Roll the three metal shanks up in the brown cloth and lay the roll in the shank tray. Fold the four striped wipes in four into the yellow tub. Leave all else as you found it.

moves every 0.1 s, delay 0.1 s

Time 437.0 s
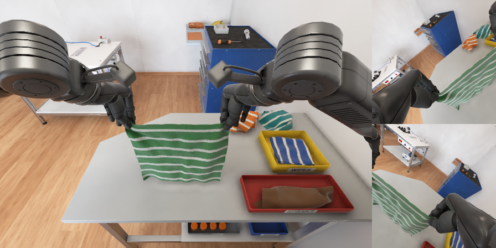C543 R528568324490599499487500599000t515540625i520550626m503547626r488547622l472549609e606556296 L467568325508600498486500401000t514456624i520448626m505452626r487453621l473451609e384525277 E500540

hold
hold
hold
hold
hold
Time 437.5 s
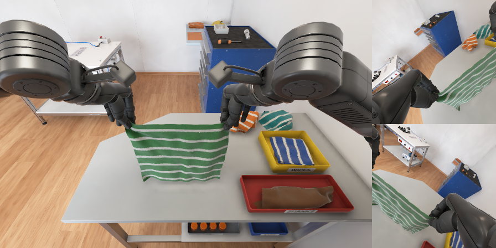C543 R528568324490599499487500599000t515540625i520550626m503547626r488547622l472549609e606556296 L467568325508600498486500401000t514456624i520448626m505452626r487453621l473451609e384525277 E500540

hold
hold
hold
hold
hold
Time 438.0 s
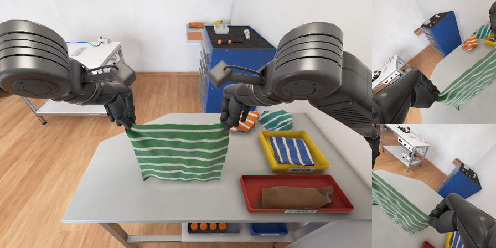C543 R528568324490599499487500599000t515540625i520550626m503547626r488547622l472549609e606556296 L467568325508600498486500401000t514456624i520448626m505452626r487453621l473451609e384525277 E500540

hold
hold
hold
hold
hold
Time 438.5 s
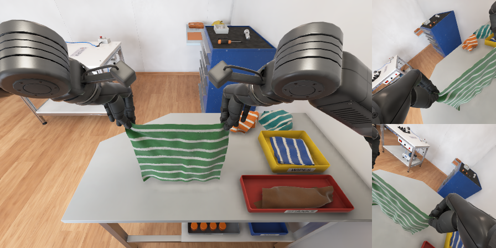C543 R528568324490599499487500599000t515540625i520550626m503547626r488547622l472549609e606556296 L467568325508600498486500401000t514456624i520448626m505452626r487453621l473451609e384525277 E500540

hold
R500503501500500499500 L500503502
R500508504500500498500e502499499 L500508504500500501500
R500513507500500498500e504496497 L500514507
R501514510501500498500e504499497 L501515510501500501500
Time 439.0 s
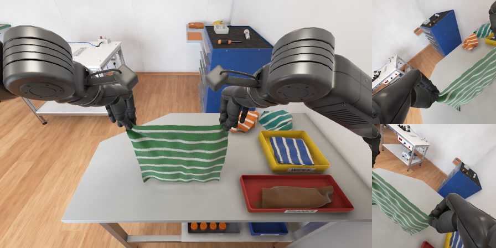C543 R528570326492600499487500599000t515540625i520550626m503547626r488547622l472549609e606556296 L467570326508600498486499401000t514456624i520448626m505452626r487453621l473451609e384526277 E500540

R501515513e503505498 L501515513500500501500
R500514515499500499500 L501513515
R500513519498500500500 L500513519498500500500
R500513522498500500500 L500513522498500500500
R500513524498500500500 L500513524498500500500
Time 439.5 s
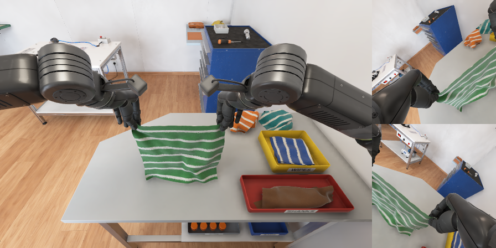C543 R528578334493600497487502599000t515540625i520550626m503547626r488547622l472549609e607558295 L467578335507600496486497401000t514456624i520448626m505452626r487453621l473451609e386529281 E500540

R501513525498500500500 L500513525498500500500
R501513524 L500513524
R501514523499500500500 L500513523
R500513522 L500513523500500500500
R500514522 L500514522e509504510
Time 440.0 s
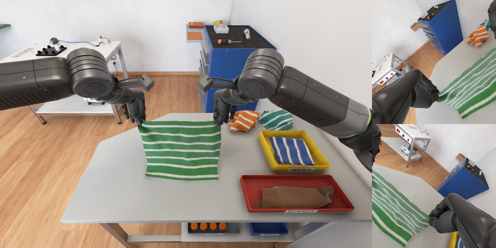C543 R528585346494600493487506599000t515540625i520550626m503547626r488547622l472549609e604562297 L467585347506600494486495401000t514456624i520448626m505452626r487453621l473451609e390533287 E500540

R500515522e494512502 L500515522
R501515522 L500515522
R500515522502500501500 L500515522501500500500
R501515521 L500514521502500499500
R500515520 L500514520
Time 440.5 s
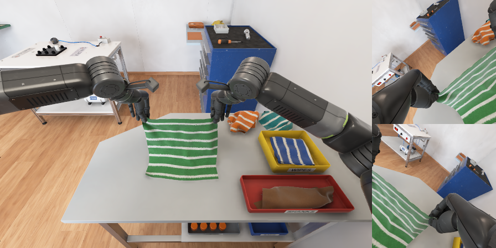C543 R528593358493600494487505599000t515540625i520550626m503547626r488547622l472549609e601567298 L467593359506600493486494401000t514456624i520448626m505452626r487453621l473451609e395536292 E500540

R500514519501500500500 L500514519502500500500
R500513518502500500500 L501514519
R501513517504500500500 L500514517503500500500
R500513516505500500500 L500513516505500500500
R500513515505500500500 L500513515506500500500
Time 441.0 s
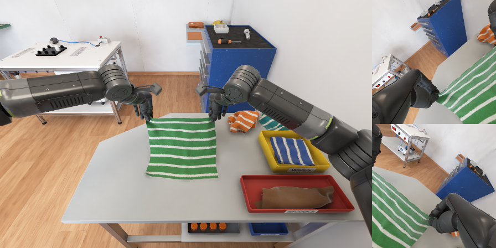C543 R528601368493600498487501599000t515540625i520550626m503547626r488547622l472549609e597570299 L468601369507600497486498401000t514456624i520448626m505452626r487453621l473451609e399541296 E500540

R500510512505500500500 L500510512505500500500
R501508509505500500500 L500508509504500500500
R501504504 L500503504503500500500
hold
R500498499 L500498499
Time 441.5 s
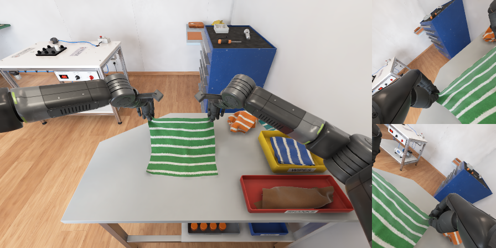C543 R528606374493600504487495599000t515540625i520550626m503547626r488547622l472549609e596573299 L468606374506600503486504401000t514456624i520448626m505452626r487453621l473451609e401545298 E500540

hold
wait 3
L501499499
hold
hold
hold
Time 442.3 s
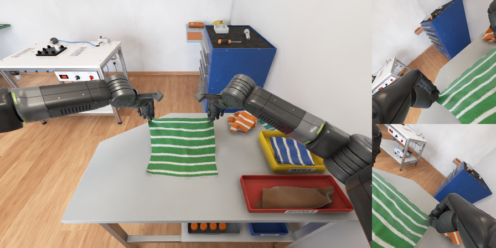C543 R528606374493600504487495599000t515540625i520550626m503547626r488547622l472549609e596573299 L468606374506600504486505401000t514456624i520448626m505452626r487453621l473451609e401545298 E500540

R501501494503500500500 L500501495503500500500e497499498
R501504488506500500500 L501504490506500500500e493500495
R501508482508500500500 L501507483508500500500
R501508478510500500500 L501508479510500500500
R501512476510500500500 L501512478510500500500
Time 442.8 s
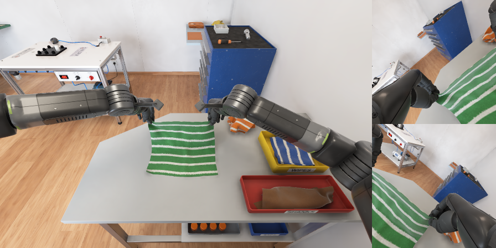C543 R528607370493599511487488598000t515540625i520550626m503547626r488547622l472549609e600576296 L468607371506599511486511402000t513456624i520448626m505452626r487453621l473451609e398545296 E500540

R501512476510500500500 L500512478511500500500
R501513476510500500500e513512485 L500512477510500500500
R500513476510500500500 L500513476509500500500
R500515475509500500500 L500515475509500500500
R500516474508500500500 L501516474509501500500e493518492
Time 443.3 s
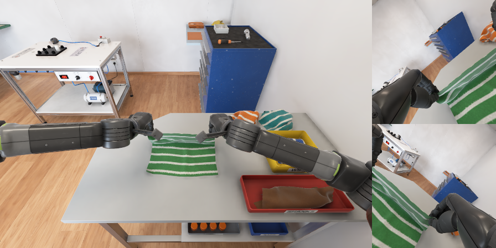C543 R529614358494595530487469594000t515540625i520550626m503547626r488547622l472549609e607583288 L468614360506595529486530406000t514457624i520448626m505452626r487453621l473451609e392554292 E500540

R501517474508500500500 L500517474509500500500
R500517474509500500500 L500517475509500500500
R500518475509500500500 L500519475508500500500
R500519476509500500500 L500519475509500500500
R500520476509500500500 L500520476509500500500
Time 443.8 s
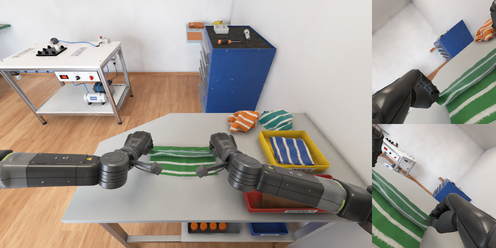C543 R529623346494589544487455588000t515540625i520550626m503547626r488547622l472549609e610592279 L468623348507590544486544412000t514457624i520448626m505452626r487453621l473451609e388564287 E500540

R500521476509500500500e503516481 L500520477509500500500e500522494
R500519480508500500500 L500519480508500500500e502518496
R500516484505500500500 L501516483506500500500e502516496
R500512488503500500500 L500512488503500500500
R501508491502500500500 L500508491
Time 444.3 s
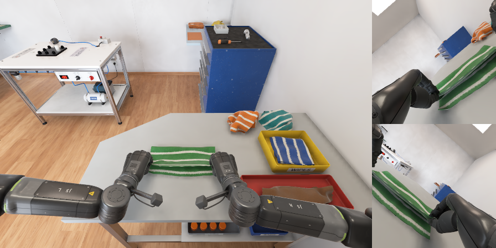C543 R528632337494583555487445582000t515540625i520550626m503547626r488547622l472549609e612600270 L468632339507583555486555418000t514458624i520448626m505452626r487453621l473451609e388575284 E500540

R501504495 L500504495501500500500
R500501498
L500500500
hold
hold
hold
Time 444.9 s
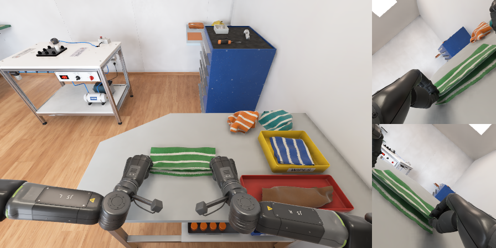C543 R528634335494582556487443581000t515540625i520550626m503547626r488547622l472549609e612601268 L468635337507582556486557419000t514458624i520448626m505452626r487453621l473451609e389578283 E500540

Ri500487495m501494497
R500498499t502515494i500493497m501500498r499505500l499504501 L500498500t503487494i500509496m499501498r500495501l499495500
Rt500500498i500505499m500512500r499513500l499510501 L500497500t502502499i501496500m499488502r500489501l499489501
R501497500t499490500i500514501m500516500r500516500l500515500 Lt501513500i501487500m499482501r500485501l500483500
R501497500t500488500i500516501m500513500r501510500l500512500 L500497499t501515501i500486499m500484500r500490499l500489500
Rt500488500i500513499m500510500r501508500l501506499 Lm500492499r500492499l501494499
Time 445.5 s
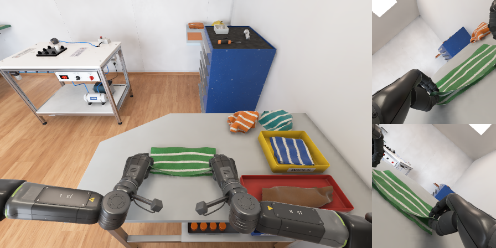C543 R529634335494582556487443581009t515535624i521558626m504559625r487561622l472561610e612601268 L468634337507582556486557419010t515464624i521441626m504439626r487441622l472438610e388577283 E500540

Rt500495500i499504499m500505500r500504500l501505499 Lt500505500i500496499m500498499r500495500l500496499
Rt500499500m500502500 L500499500t500501500r500496500
Rl500503500 Li500501500
hold
hold
R500496498 L500497498
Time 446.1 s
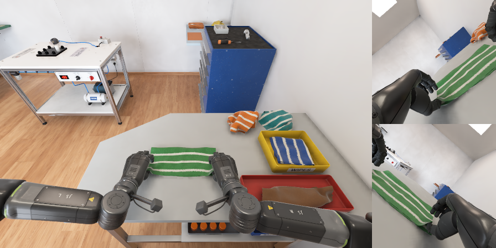C543 R529634335494582556487443581023t515528624i521566625m504565625r487566622l472568609e612601269 L468633337507582556486557419023t515472624i521434625m504434625r487434621l472432609e388577283 E500540

R500493496 L500494496
R501491494 L500490493
R501490492 L499489492
R501488492 L499488492
R501488492 L499488492
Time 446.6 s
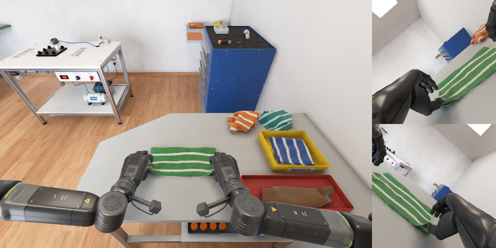C543 R529630333494582556487443581023t515528624i521565625m504565625r487566622l472568609e613600268 L468630334507582556486557419023t515472624i521435625m504434625r487434621l472432609e387576282 E500540

R501490494 L500490493
R501492495 L500492495e498495501
R501495497
L500498499
hold
